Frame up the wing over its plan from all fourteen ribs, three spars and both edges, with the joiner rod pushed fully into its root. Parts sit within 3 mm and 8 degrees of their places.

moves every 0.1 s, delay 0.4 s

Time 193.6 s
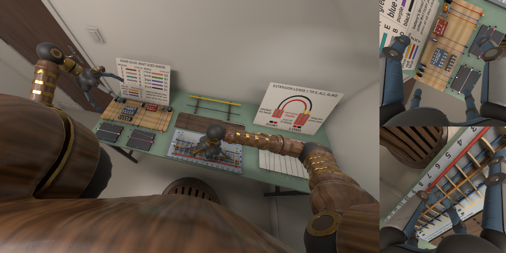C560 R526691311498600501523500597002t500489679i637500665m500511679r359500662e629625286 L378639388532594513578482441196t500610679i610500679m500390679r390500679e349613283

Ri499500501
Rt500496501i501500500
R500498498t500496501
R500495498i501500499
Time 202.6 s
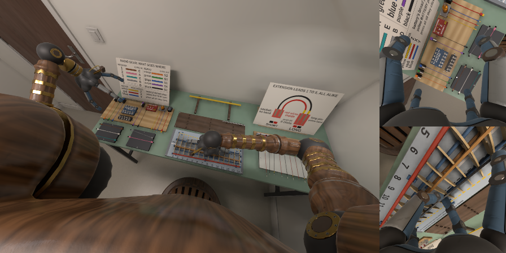C560 R528692321507597525527474593001t500490679i636500665m500510679r362500664e627623289 L378639388532594513578482441196t500610679i610500679m500390679r390500679e349613283

hold
R500501497m500495497r498500498
R501501498
R501501499
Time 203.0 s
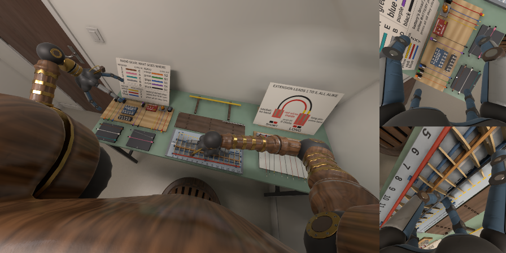C560 R528692321506597525527474593001t500490679i636500665m500511679r362500664e627623289 L378639388532594513578482441196t500610679i610500679m500390679r390500679e349613283

hold
hold
Rm500495498r495500496
Rt500499500i503500498m500497498
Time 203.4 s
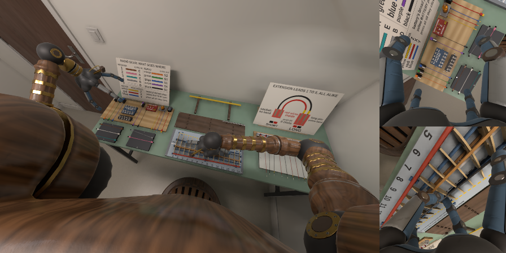C560 R528692320506597525527474593002t500491678i636500665m500512680r363500665e627624289 L378639388532594513579482441196t500610679i610500679m500390679r390500679e349613283

Rt500496500i507500495m500501499
Rt500494500i509500493m500504499r495500496
Rr495500496
Rt500495501m500504500r495500496
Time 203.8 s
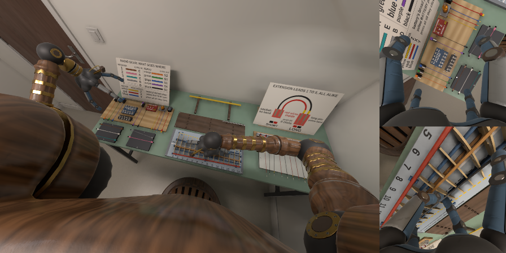C560 R528692320506597525527474593001t500491678i636500665m500512679r363500666e627624289 L378639388532594513578482441196t500610679i610500679m500390679r390500679e349613283

Rt500495502m500502501r495500495
Rt500495502r496500496
Rt500495502r496500496
R501498499t500494503
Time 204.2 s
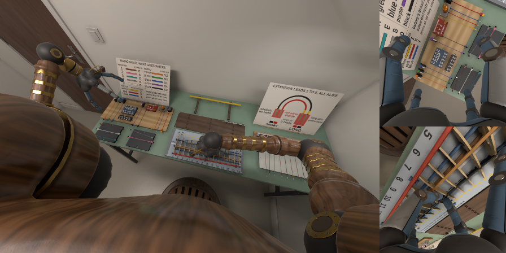C560 R528692320506597525527474593008t500487677i645500659m500515678r359500662e627624289 L378639388532594513578482441196t500610679i610500679m500390679r390500679e349613283

R501496499
R501492499e500496504
R500489499e500495505
R500487499t500502500e500496504
R500488498t500503499e501498503
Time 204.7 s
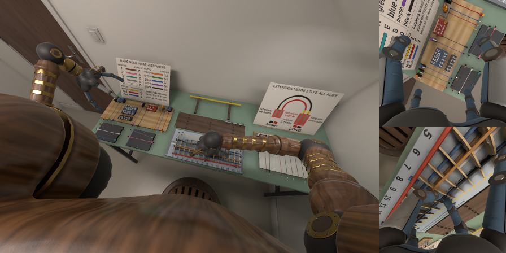C560 R528692320506597525527475593012t500485678i645500659m500516679r358500661e627623288 L378639388532594513579482441196t500610679i610500679m500390679r390500679e349613283

R501492499e500498503
R501497499t500502499
hold
hold
